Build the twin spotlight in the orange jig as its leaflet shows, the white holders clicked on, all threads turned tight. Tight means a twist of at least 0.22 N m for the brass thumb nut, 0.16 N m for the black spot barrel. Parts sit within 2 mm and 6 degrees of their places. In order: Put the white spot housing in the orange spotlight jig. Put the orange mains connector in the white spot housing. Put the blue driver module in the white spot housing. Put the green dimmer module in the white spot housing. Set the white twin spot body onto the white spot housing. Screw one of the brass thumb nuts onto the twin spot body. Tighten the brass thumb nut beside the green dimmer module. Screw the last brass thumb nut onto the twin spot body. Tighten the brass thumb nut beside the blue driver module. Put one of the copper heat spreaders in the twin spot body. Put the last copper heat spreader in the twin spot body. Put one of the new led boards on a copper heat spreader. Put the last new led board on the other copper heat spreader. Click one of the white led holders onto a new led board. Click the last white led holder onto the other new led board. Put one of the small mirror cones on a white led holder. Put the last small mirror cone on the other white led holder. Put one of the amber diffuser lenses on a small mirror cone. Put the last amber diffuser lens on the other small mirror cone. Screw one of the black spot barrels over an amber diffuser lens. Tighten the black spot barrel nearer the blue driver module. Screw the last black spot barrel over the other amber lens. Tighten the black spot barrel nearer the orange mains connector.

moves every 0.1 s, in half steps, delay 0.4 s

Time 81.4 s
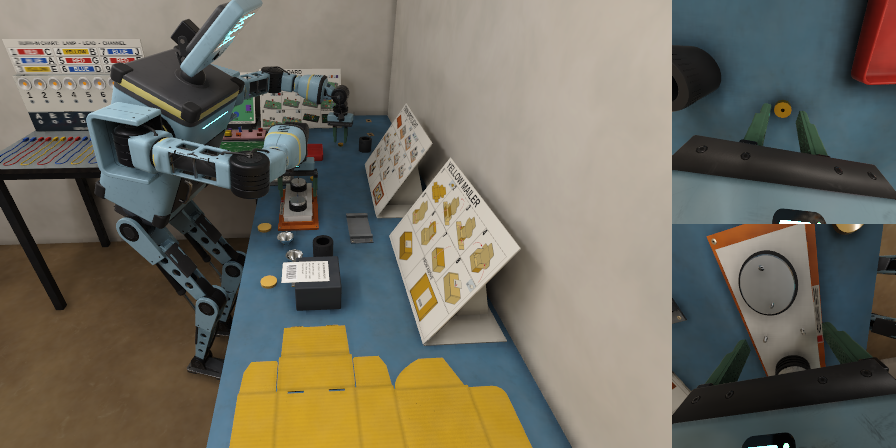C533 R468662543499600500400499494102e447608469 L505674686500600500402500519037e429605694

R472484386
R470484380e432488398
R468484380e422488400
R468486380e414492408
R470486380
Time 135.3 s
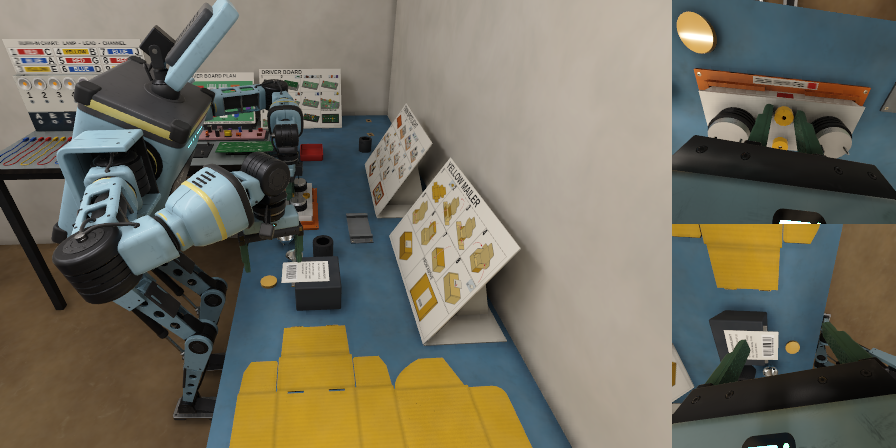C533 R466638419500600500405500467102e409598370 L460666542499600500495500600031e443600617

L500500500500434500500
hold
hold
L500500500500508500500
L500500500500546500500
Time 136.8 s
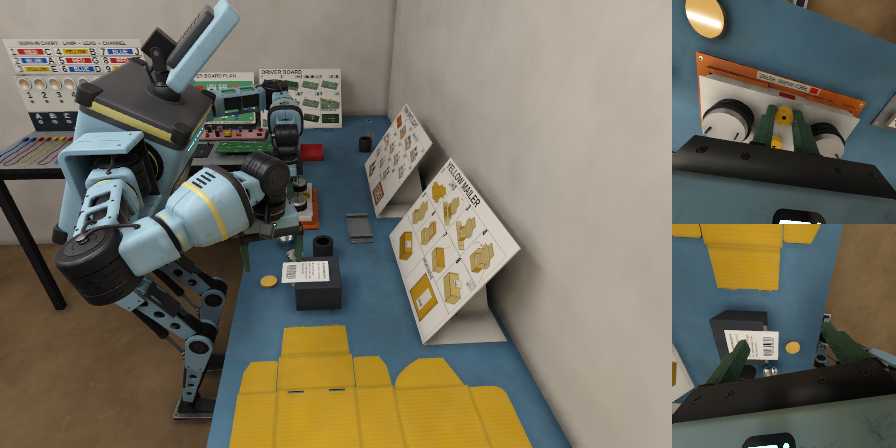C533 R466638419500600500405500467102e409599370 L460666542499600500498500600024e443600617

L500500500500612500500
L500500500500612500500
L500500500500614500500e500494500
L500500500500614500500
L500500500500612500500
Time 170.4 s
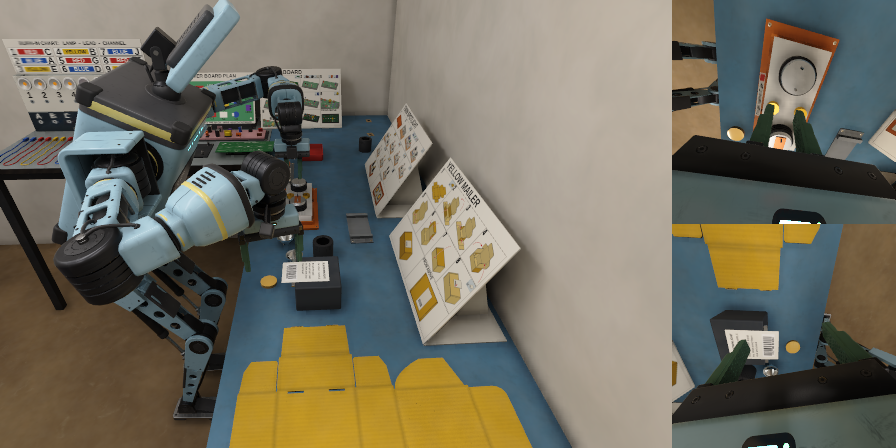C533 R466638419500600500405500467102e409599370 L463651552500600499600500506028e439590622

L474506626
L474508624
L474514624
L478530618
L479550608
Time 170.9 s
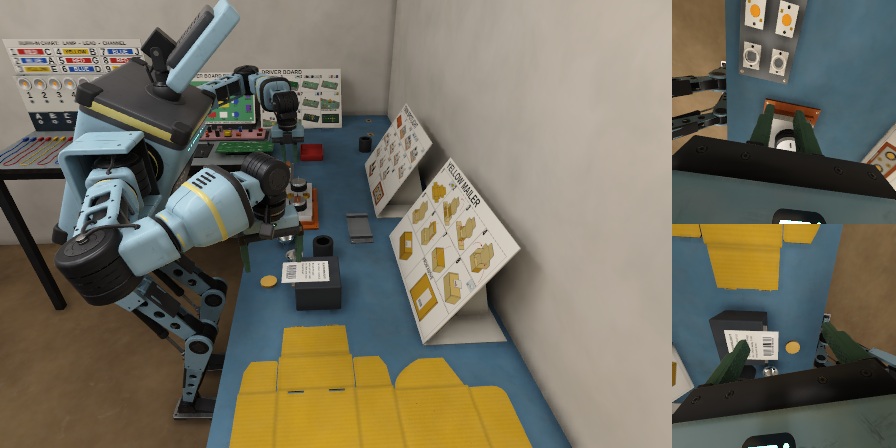C533 R466638419500600500405500467102e409599370 L456652586501600499600499506028e413594646

L481562590
L485562569
L492546545
L496524524
L499510510
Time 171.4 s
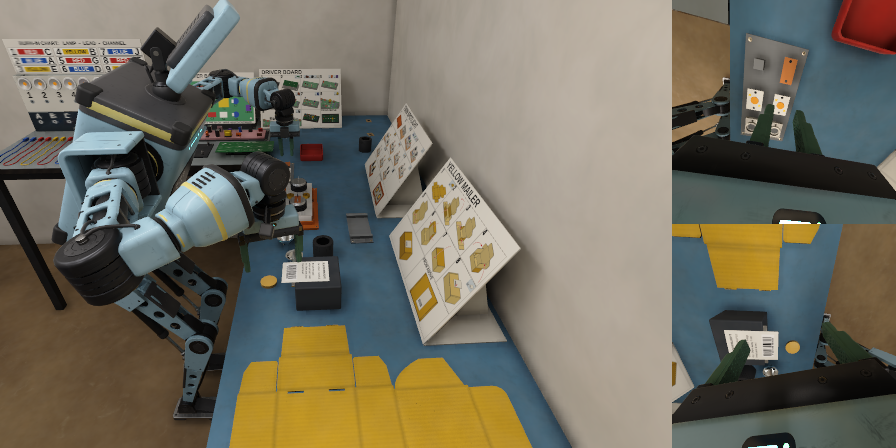C533 R466638419500600500405500467102e409599370 L450660617500600499600500506028e385600657

hold
hold
hold
hold
hold
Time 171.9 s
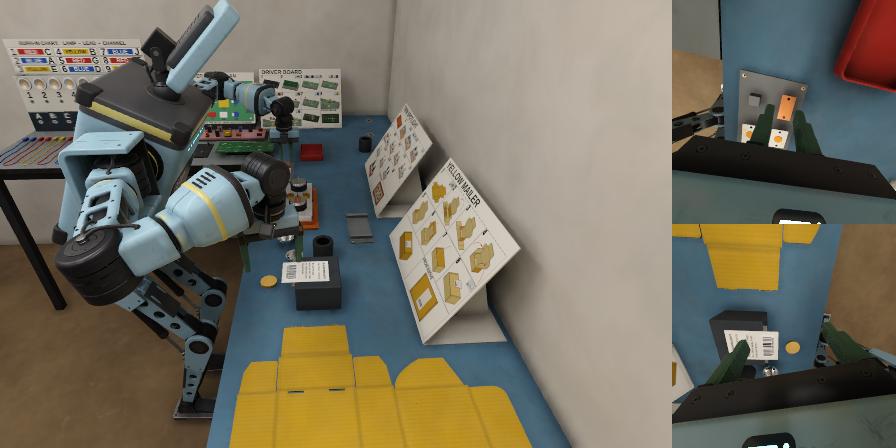C533 R466638419500600500405500467102e409599370 L448669625501600499600499506028e378602657

hold
hold
L502512501
L504522501
L504522501
L502516501
L500508500
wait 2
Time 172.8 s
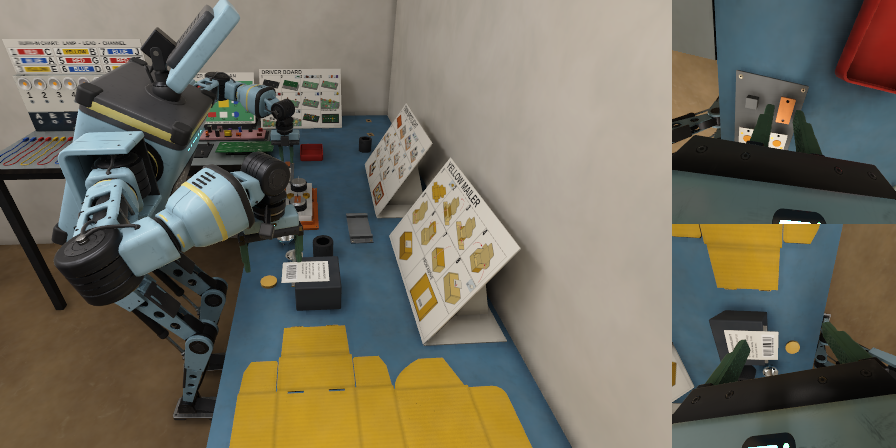C533 R466638419500600500405500467102e409599370 L449672625500600500600500506028e379603657

L500500500500498500472
hold
hold
hold
hold
hold
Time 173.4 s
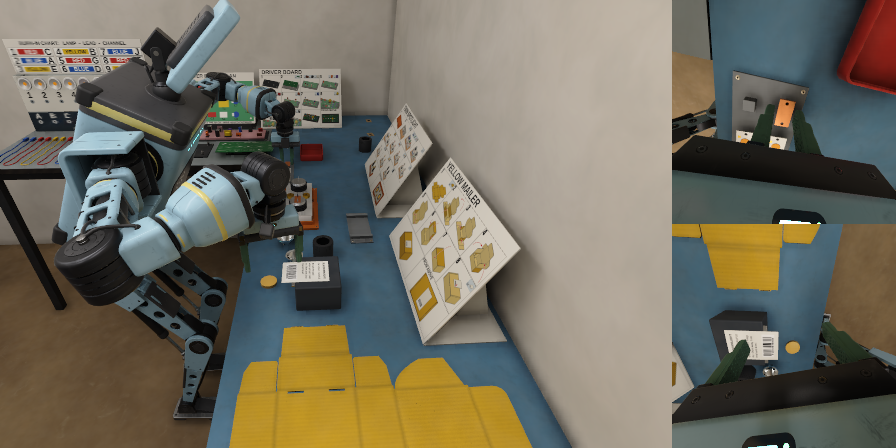C533 R466638419500600500405500467102e409599370 L449673625501600500600499507020e380603657

L501478496
L503454488
L510434465
L515426438499502502500
L523434415e569478490
L527450400e586472480
L528466390e597470471
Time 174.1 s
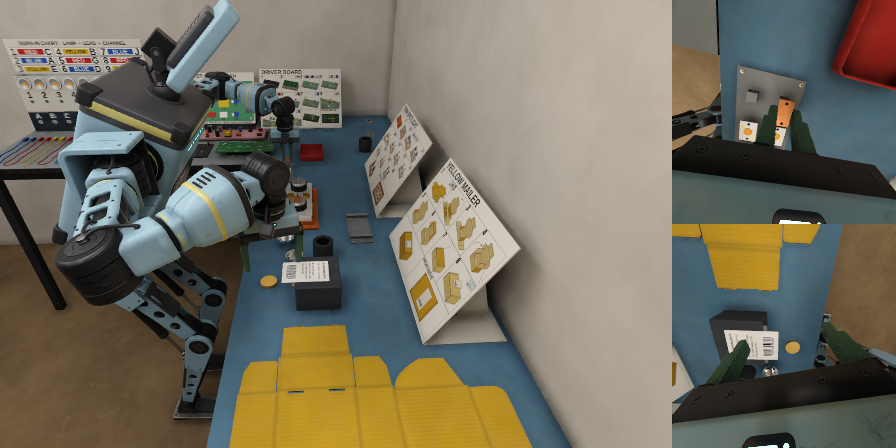C533 R466638419500600500405500467102e409599370 L449667623501600500600499507019e379602657

L529480386e599476463
L531486386
L529490386
L530492384
L529494388e592480430
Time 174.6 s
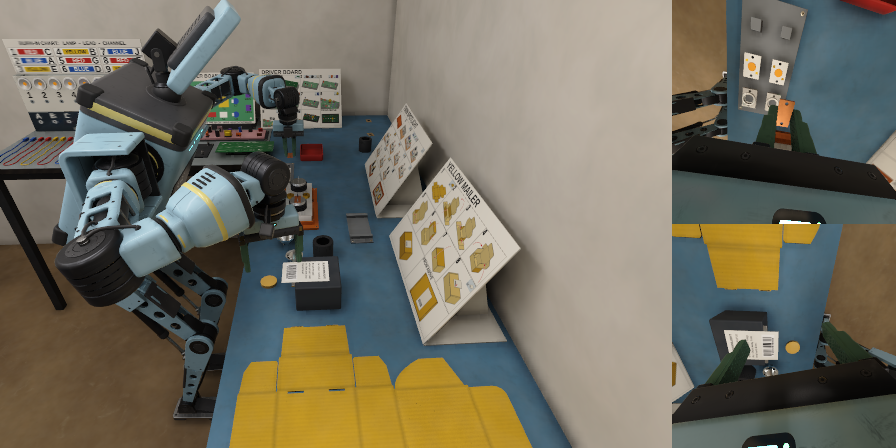C533 R466638419500600500405500467102e409600370 L456653598500600500600500506019e398596653

L524500405
L518506428
L511512459
L505516483
hold
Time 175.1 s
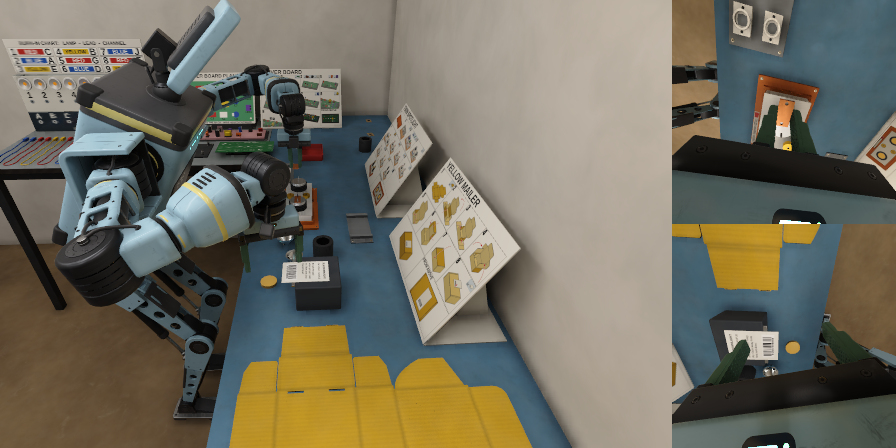C533 R466638419500600500405500467102e409600370 L464650568499600500600501506019e425592637

L500504500
hold
hold
hold
hold
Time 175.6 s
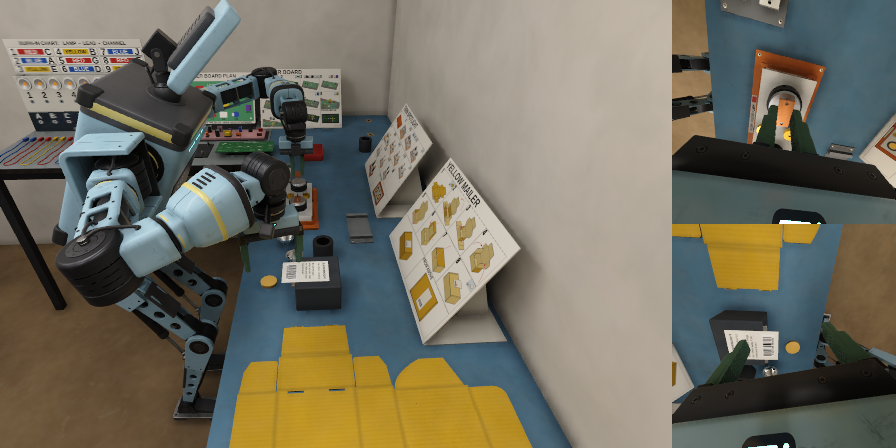C533 R466638419500600500405500467102e409600370 L465653560500600500600501506019e433592630

hold
L501504496
L502510492
L502512494
L501512498
L500512500
L499514502
L500514500
L500512500
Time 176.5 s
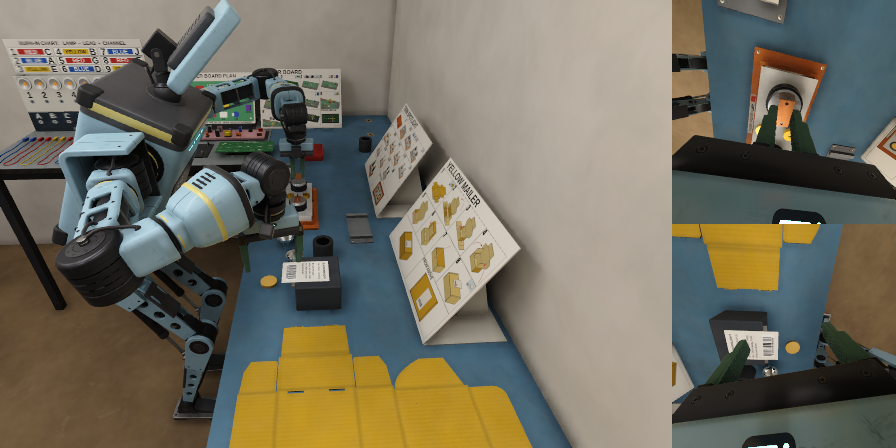C533 R466638419500600500405500467102e409600370 L466655559499600500600501506019e434593629

L500508500
hold
hold
L500500500500500500510
L500500500500500500509
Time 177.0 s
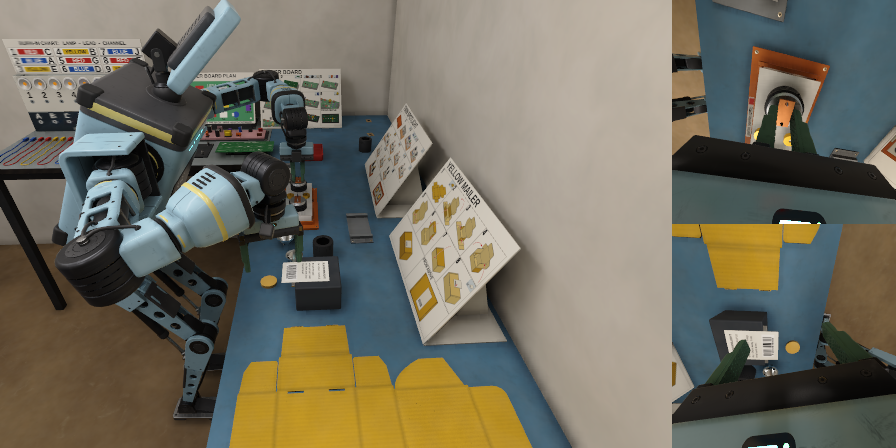C533 R466638419500600500405500467102e409600370 L466658559499600500600501506019e434595629

hold
hold
hold
hold
L497478503
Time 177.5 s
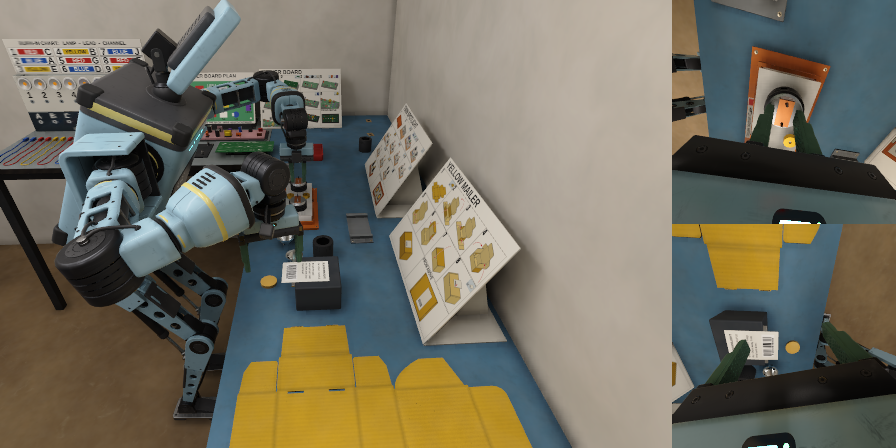C533 R466638419500600500405500467102e409600370 L466659559500600500600500506028e434595629

L492458512
L479462538
L463478567500500500507e442488554
L450492592501500498500
L442500604
L437510607
L437516607
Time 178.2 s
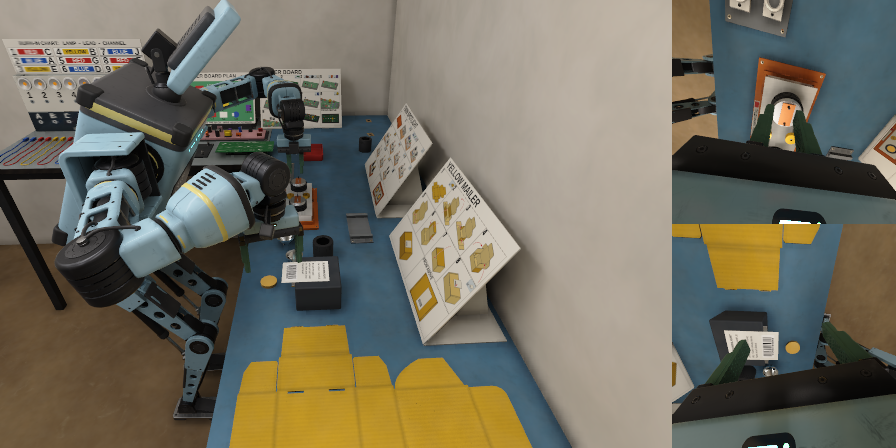C533 R466638419500600500405500467102e409600370 L463652565500600500600500506028e430593633

L443534601
L447552595
L456562577
L467562559
L480544536
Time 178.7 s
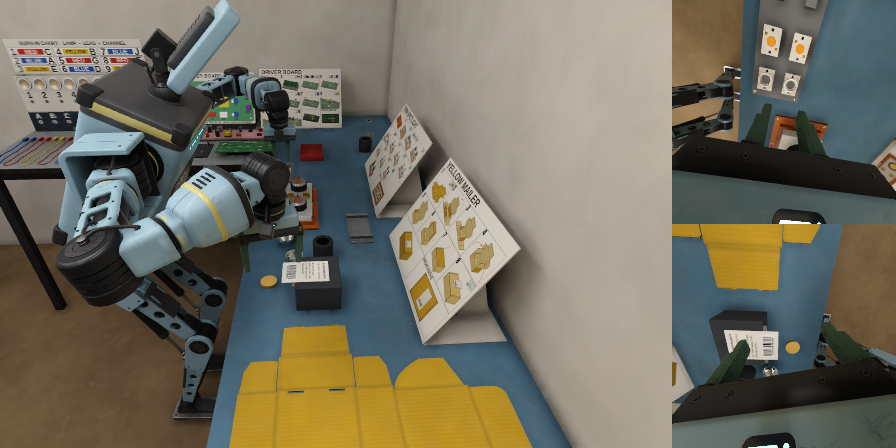C533 R466638419500600500405500467102e409600370 L447654593501600500600499506035e402596652

L488524520
L495508509
hold
hold
hold
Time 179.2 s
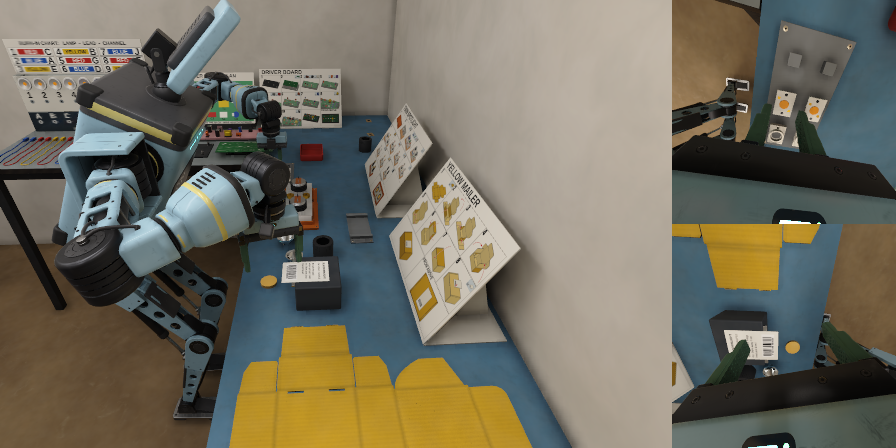C533 R466638419500600500405500467102e409600370 L438668609501600500600499506035e378603657

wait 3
L502514499
L502526499
L502526499
L501516498
hold
L500502500
